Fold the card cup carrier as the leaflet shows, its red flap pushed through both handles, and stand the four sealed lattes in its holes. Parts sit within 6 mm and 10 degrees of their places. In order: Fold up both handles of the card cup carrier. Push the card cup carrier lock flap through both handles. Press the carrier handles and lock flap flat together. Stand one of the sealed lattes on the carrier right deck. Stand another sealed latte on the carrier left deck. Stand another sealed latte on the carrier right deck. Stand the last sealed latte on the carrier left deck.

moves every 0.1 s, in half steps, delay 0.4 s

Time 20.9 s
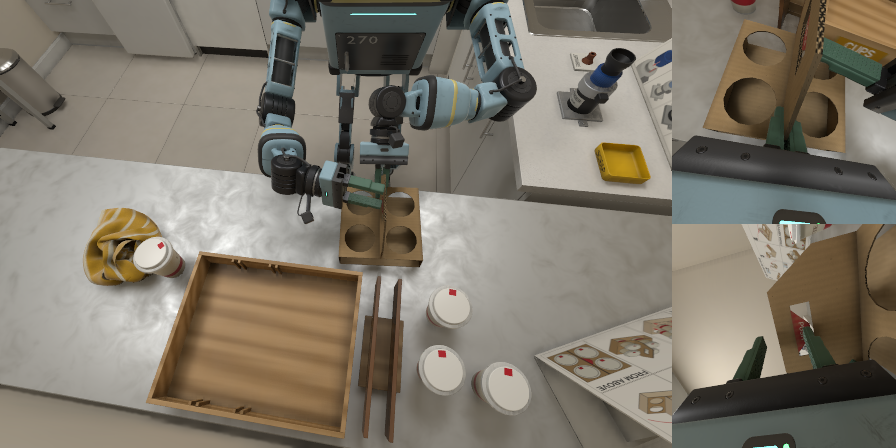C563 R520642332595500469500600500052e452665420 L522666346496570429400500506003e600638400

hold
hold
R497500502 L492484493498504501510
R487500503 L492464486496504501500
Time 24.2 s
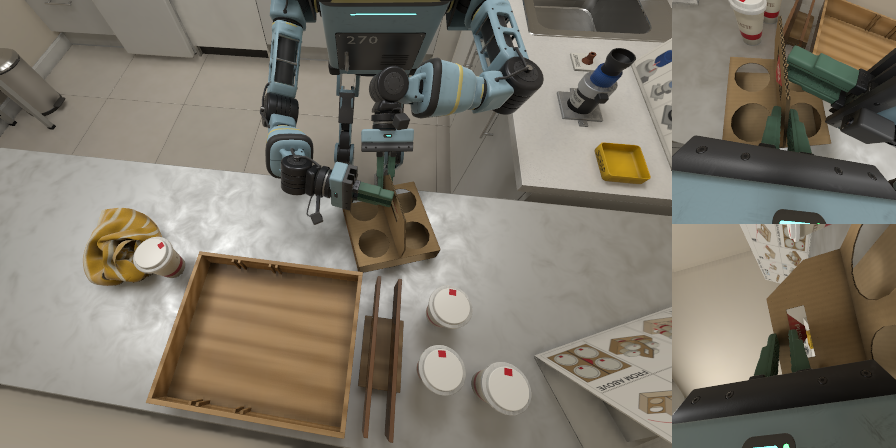C563 R524642331595500468500600500015e454665420 L523652344498565424400501503010e599631398

R480498503502490499500 L493500498498506501500
R480500500500490500500 L498506494
R486500501500492500500 L499510486
R491504502500494500500 L499514476
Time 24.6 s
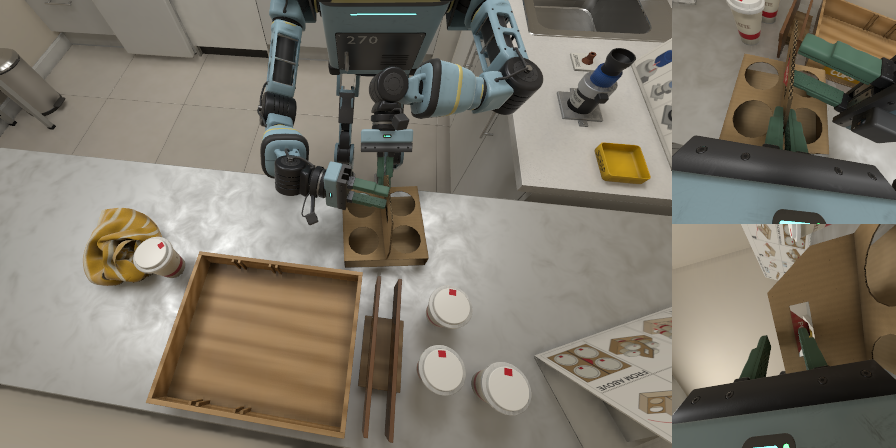C563 R521642331596500471500600500047e453664419 L522652344497565424400500505004e599631398

R497502500500496500500 L499516473
R502502499500496500500 L498514478500500500487
L499508488
L499502496
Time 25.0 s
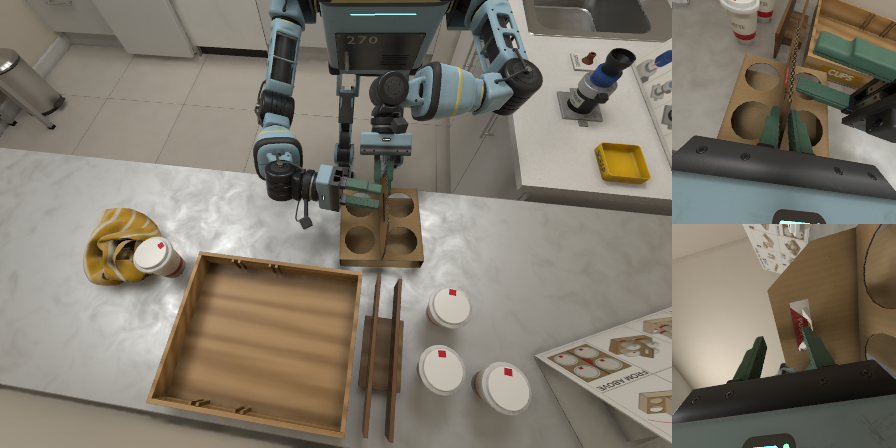C563 R518642332597500477500600500051e452662418 L522654341495564424400500506013e599632398

R501500502
hold
hold
hold
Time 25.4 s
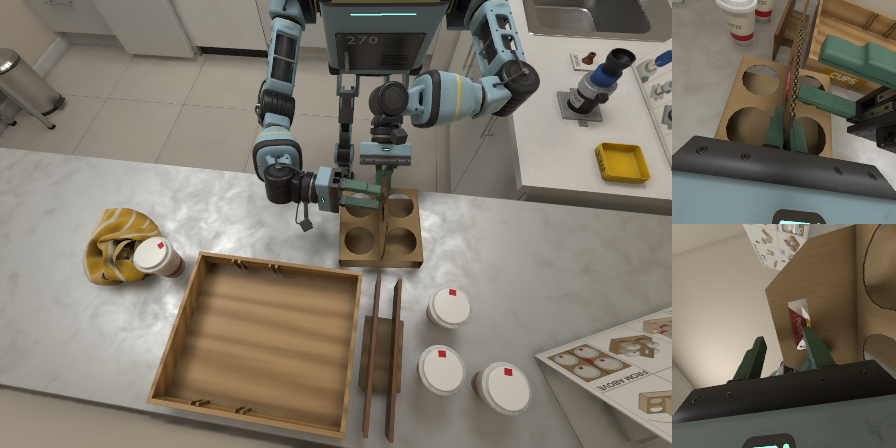C563 R518642332598500479500600500051e453660417 L521656338495564424400500506004e598633398

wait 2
R508500494
R517500489500502500500
R524500491
R525500496
R526498497
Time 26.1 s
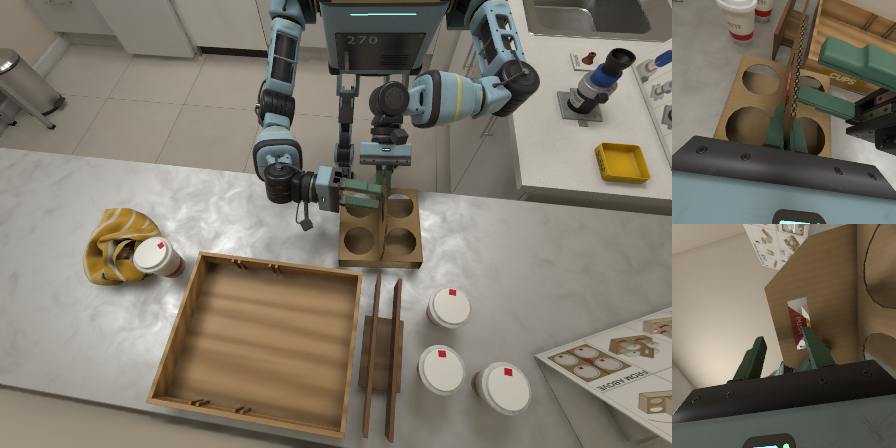C563 R518642332598500479500600500051e453661417 L521656338494564424400499506004e598633398

R532496498
R534492498
R537488502
R538486503
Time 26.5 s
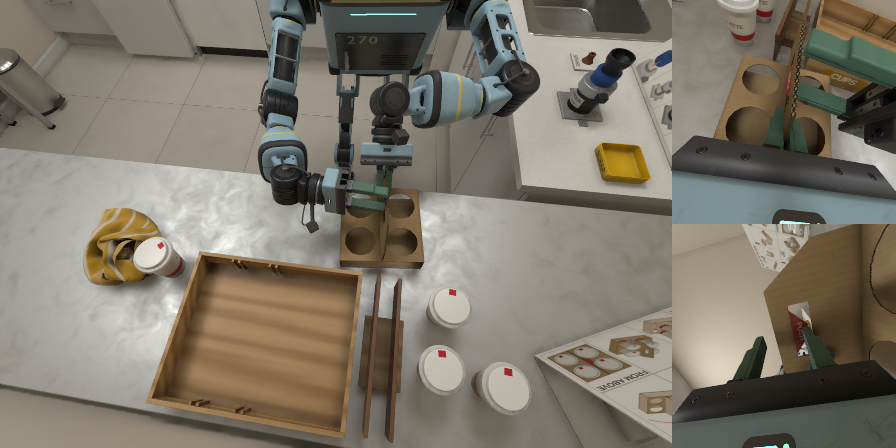C563 R522642330598500478500600500051e455659416 L522656337495564424400499505004e599633399

R538484503499498496493
R534488501
R530490502498498494486
R510494500e515506503 L491508505503506500500
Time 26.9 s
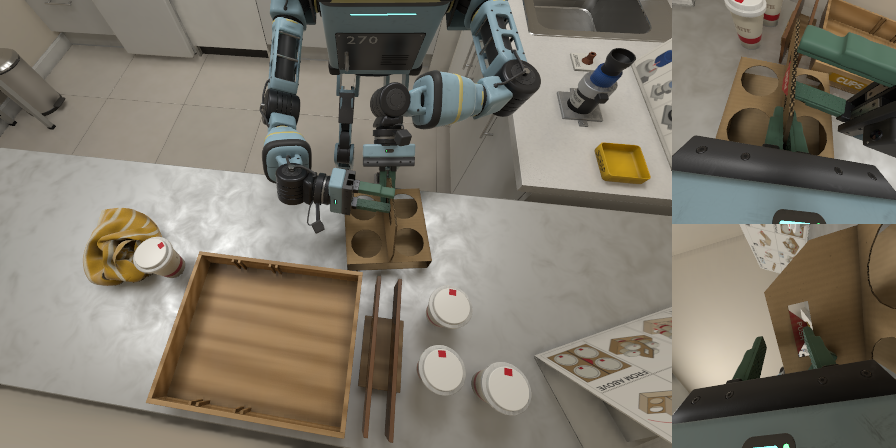C563 R525642329597502478498600501052e457658415 L524656336499564423400501502005e599632398

R496496501499500496482
R488500501
R483504501499500496490
R483506501500500497500
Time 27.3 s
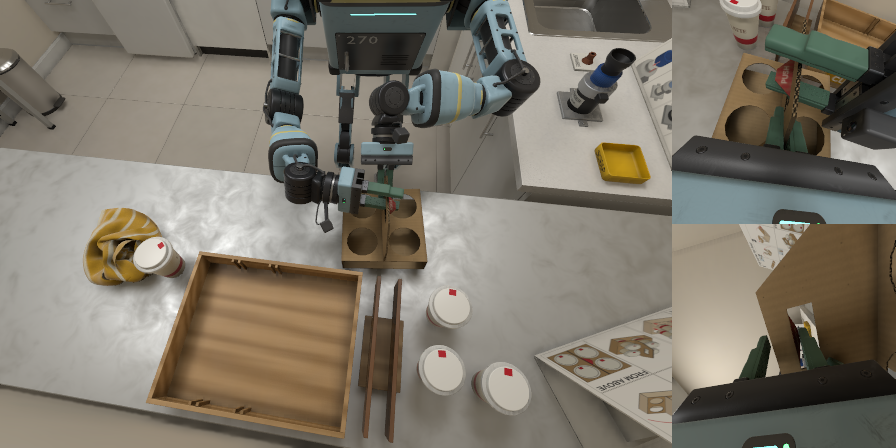C563 R529642330598502479498600500035e460658415 L522655337496563422400500505004e598632398

R484506500
hold
hold
R487502500502500499511
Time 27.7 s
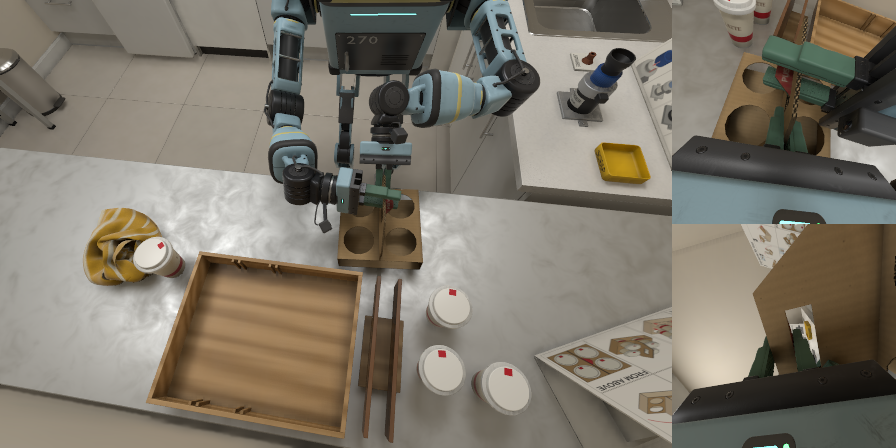C563 R528642330598501479499600500025e459659415 L521655338494564423400500507004e598632398

R486500498502500499513
R486500501
R484500502500500500505 L500500500499500498510
R464500503 L500500500500500500508
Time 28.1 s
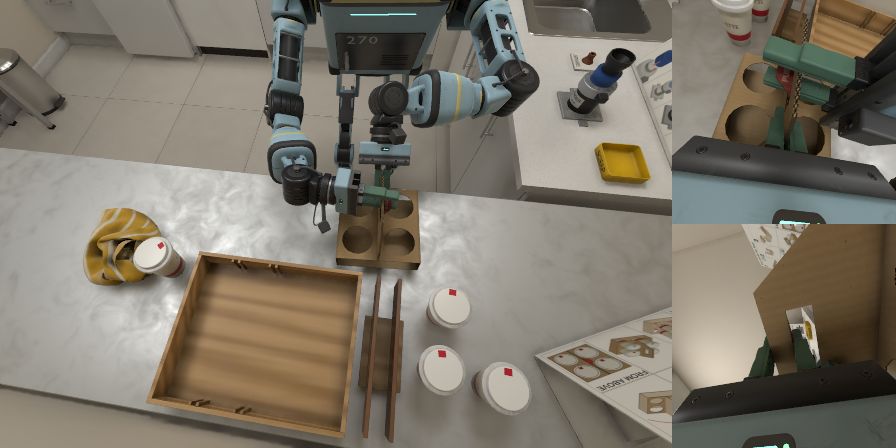C563 R527642330598500478500600500025e459659416 L521656338494564424400500508004e598633398

R446494502498498501500 L500498503500500500528
R445478505489496509500 L501486517
R461460508479492519507 L500470533500500500533
R486450511468488533500 L504454553
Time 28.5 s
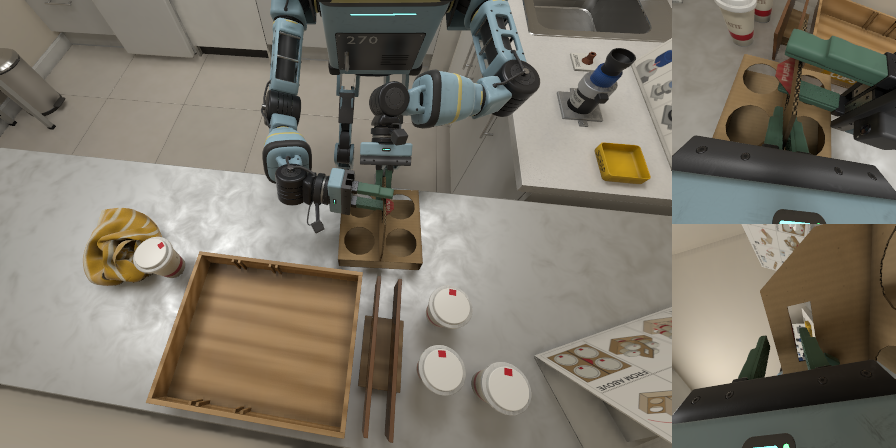C563 R523642330598500478500600500042e457660416 L522656338495565424400500507013e598633398

R506446513455486546518 L508446565
R526444517454486554500 L514458553503506500500
R542446521456488557519 L520476532507514499507
R557460521462490558500 L536488517514526499500
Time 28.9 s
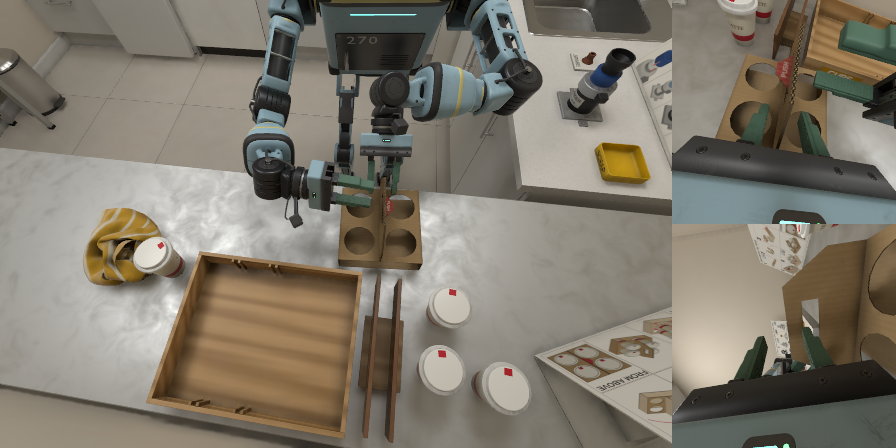C563 R513636331598508482490599489049e450656415 L522652343494565424400500507045e599632398

R566478522468492556514 L553494506519534498517
R571498523472494552500 L575498492519536498500
R571514523477496549513 L590498478518534496518
R570532521481496548500e554470491 L598498459516530495500
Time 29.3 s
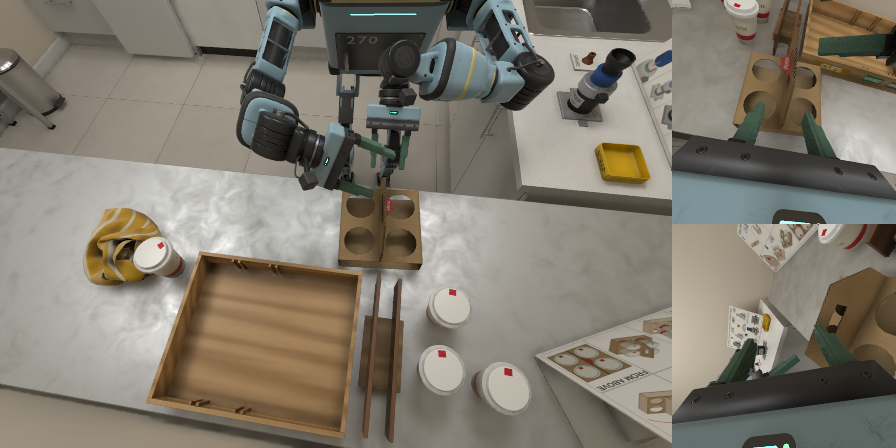C563 R520624336590541483456578455082e449640410 L525644353489567427401499515052e604628399

R568546518484494548500 L598500443515526496513
R561560513486494547500 L596502432512522496500
R555564508487496545500 L592502423508520494512
R548576519492488545505 L593488401508512497500
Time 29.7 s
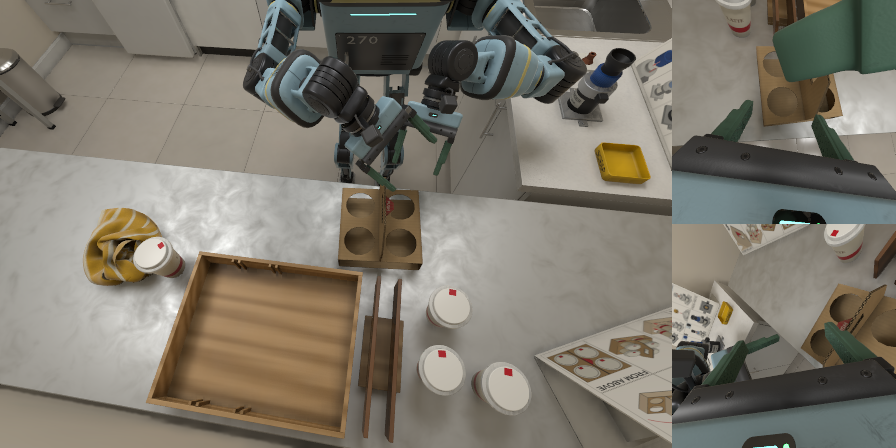C563 R536625341569568475434545440108e456628407 L542643350474577442408499539084e623628404

R500500500500500500500 L500500500500500500500
R501482504499498488503 L474500523504494502500
hold
R496478501501498492500 L464506528504490502500
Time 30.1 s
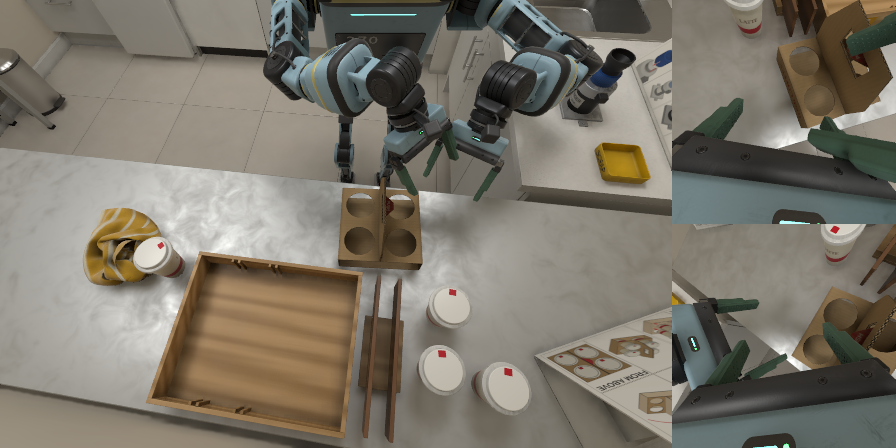C563 R547636338540585466420514441100e474620406 L563647336468581451420505560108e636629410

L468506528
hold
R494502502 L509500498
R490500500 L527500502
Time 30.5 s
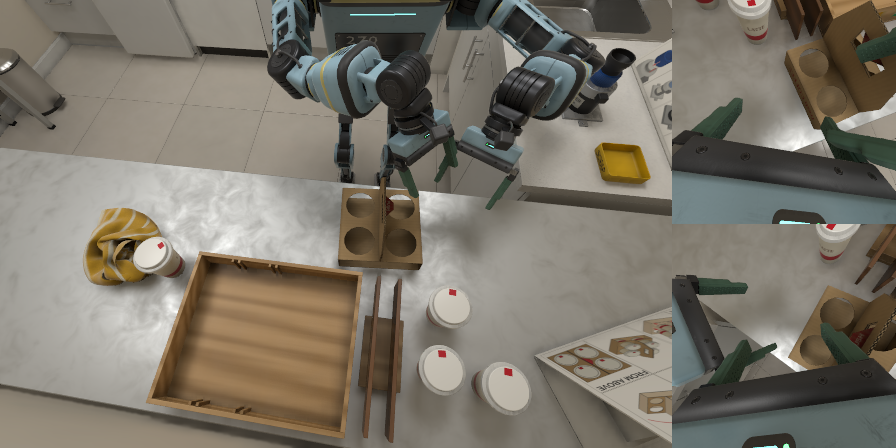C563 R547636339542584465420517443101e472620406 L562646337467580449421506561108e637629411

R489498499500496500500 L551498503506498501500
R492498499500498500507 L567502501507500499500
R498502501500498503500 L572504479509502498500
R507508505499494506500 L566504448510504497500
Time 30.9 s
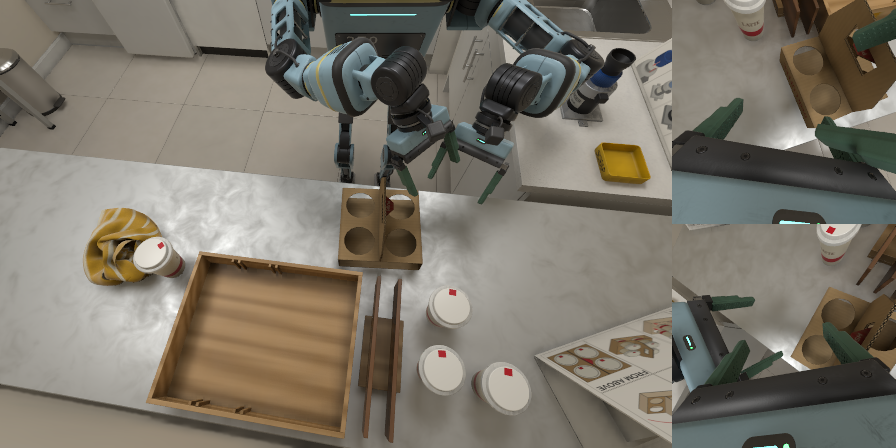C563 R546634339544583466421517441103e472620406 L562647339468581451419504559108e636630410

R516520508499492511500 L550506428512504496500
R523530513498488517500 L529506421512502496500
R527534515496486518500 L517506421510502497500
R525536513496488518500 L509504427508502497500
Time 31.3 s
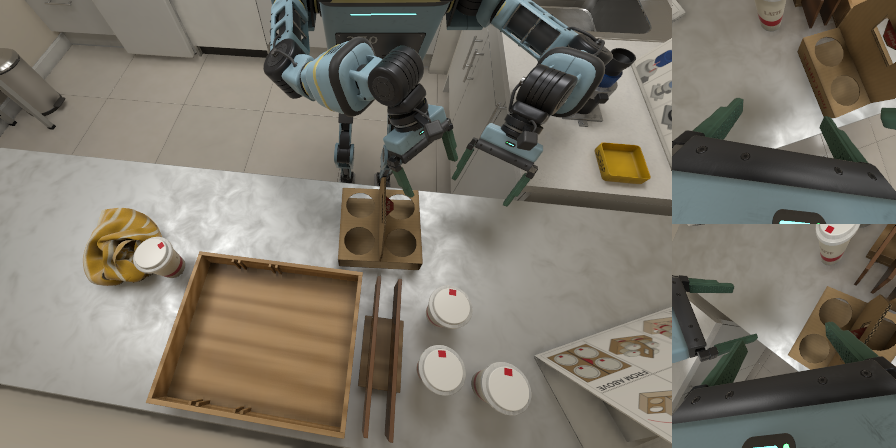C563 R545634339543584466422516440110e471620406 L576648336468584456420501560108e642629414

R521534511498490517500 L505502438505502496500
R513522507 L502500463
R504508502500498503500 L500500487
L500500497499500498500
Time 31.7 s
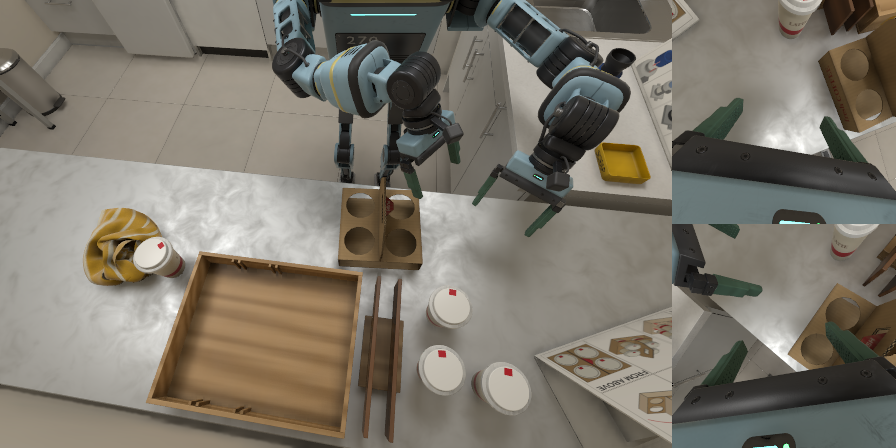C563 R550640342536588468426505433110e476620406 L583649319469588465421497562108e631625407

R500498500
hold
hold
B505503498
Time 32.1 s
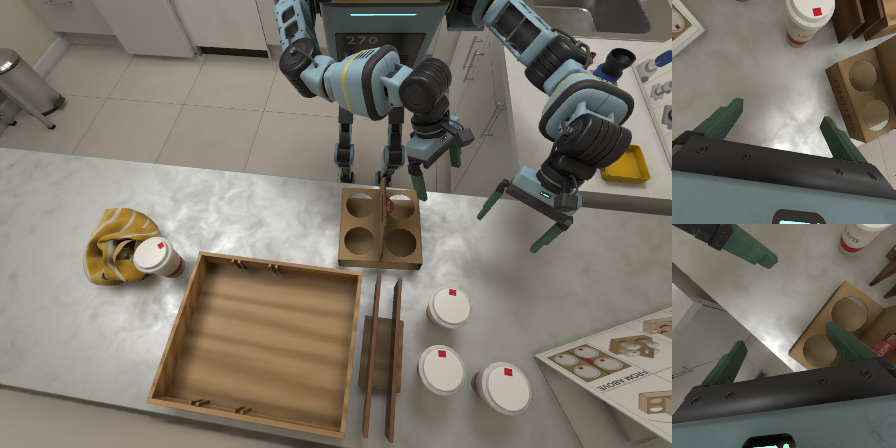C563 R553644343531590469429500430110e480620407 L583649313470589467422497563108e621621402

B515507494
B528513489
B538518485
B547522481
B553525479
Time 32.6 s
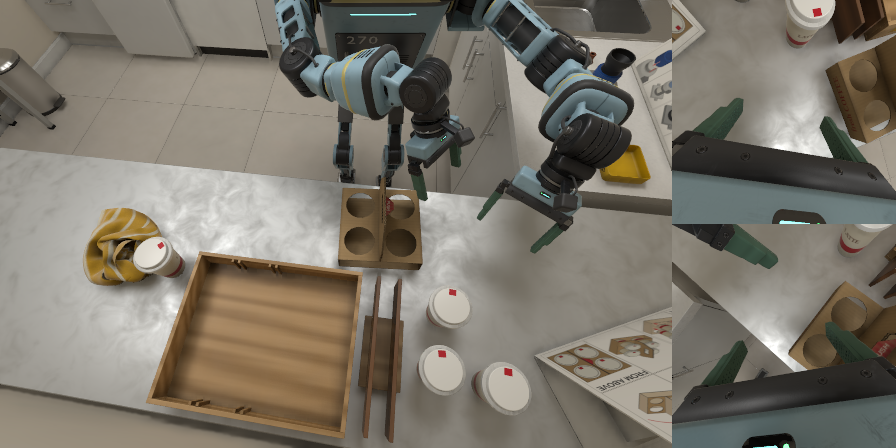C563 R552644342531590468428501430110e480620406 L583649312470589466422497563108e621621401

R500500500 B556527477
B556527477
B554525478
B550523480
